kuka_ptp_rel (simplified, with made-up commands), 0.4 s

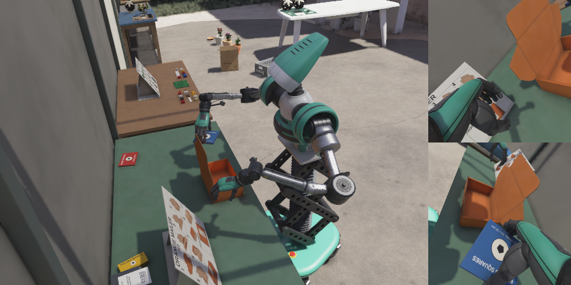R joints 29 63 -14 113 88 -79 -31, 446 -261 169, -3 -3 -100, 49 87 -4, 96, tips 15 -18 120, 21 114 118, 4 112 123, -12 112 119, -27 105 102. L joints 10 62 -3 121 65 -55 3, 493 260 163, 19 -12 -97, -86 45 -22, 47, tips 15 -16 125, 21 -78 126, 4 -78 126, -13 -78 121, -28 -80 109. Torso joints 253. Base. Camera 722 1332 1122, -16 -83 -53, -97 24 -8

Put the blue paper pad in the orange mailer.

R: PTP_REL {A1 8.53, A2 -12.57, A3 -12.66, A4 2.53, A5 -3.94, A6 -4.41, A7 -3.76}
R: SET_thumb({thumb_x -0.1, thumb_y -1.3, thumb_z -0.6})
R: SET_index({index_x 0.8, index_y 1.0, index_z -0.6})
R: SET_middle({middle_x -0.3, middle_y -1.2, middle_z 0.1})
R: SET_ring({ring_x 0.2, ring_y -1.2, ring_z 0.4})
L: PTP_REL {A1 -0.08, A2 0.03, A3 0.07, A4 0.06, A5 0.00, A6 0.01, A7 0.03}
L: GRIP(46.4)
